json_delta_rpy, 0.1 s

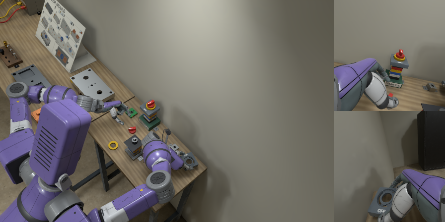R 650 -169 45, 70 -20 -69, -28 -96 0, 47, tips 15 4 125, 15 89 126, 6 43 66, -10 41 58. L 535 172 121, 24 -66 -71, -94 -34 0, 28, tips 15 -17 124, 15 -76 125, 7 -44 74, -10 -41 66. Base. Camera 52 -519 1310, 45 40 -80, 75 -66 9

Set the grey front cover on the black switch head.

{"right": {"grip": 0.34, "middle": {"middle_x": 0.0, "middle_y": 1.0, "middle_z": -0.8}, "ring": {"ring_x": 0.0, "ring_y": 0.9, "ring_z": -1.7}}}
